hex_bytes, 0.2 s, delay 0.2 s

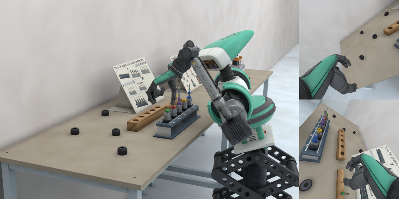R 157 495 2465, 0 100 -1, -78 -1 -62, 28, tips 15 25 125, 24 68 126, 6 68 125, -10 40 66, -21 39 60. L 52 414 1636, 0 100 1, 96 1 -29, 60, tips 15 -9 124, 24 -84 125, 7 -84 125, -10 -41 66, -22 -39 60. Base. Camera 1473, 0 24 97, 100 0 0

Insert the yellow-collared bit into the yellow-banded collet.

6386FD8B28058019D3B4A800800800800800800800800800800800800800800800800800800800800800605800800800800800800800800800800800800800800800800800800
